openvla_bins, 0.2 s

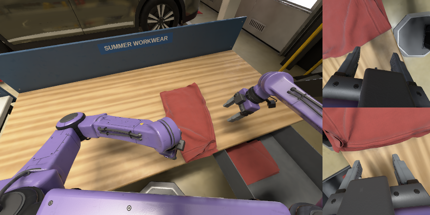R 321 23 610, -33 51 80, 2 -84 54, 70. L 58 159 523, 26 42 87, -30 89 -34, 70. Base. Head 3 54. Camera 1471, 0 -58 -81

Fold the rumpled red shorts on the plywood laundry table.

127 139 124 127 122 116 190 121 132 129 118 117 103 189 128 128 128 128 128
